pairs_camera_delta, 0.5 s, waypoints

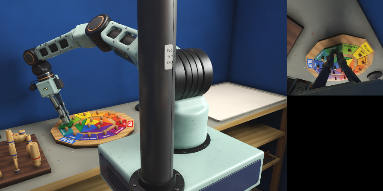R -332 97 1035, 33 90 29, -1 -30 95, 12. Base. Camera 448, -2 -95 -30

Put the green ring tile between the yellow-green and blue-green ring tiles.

position x=+0 y=+7 z=+2 rotation rx=+0.0 ry=+0.0 rz=-0.1 grip=-12 | base forward=+0 left=+0 turn_left=+0.0
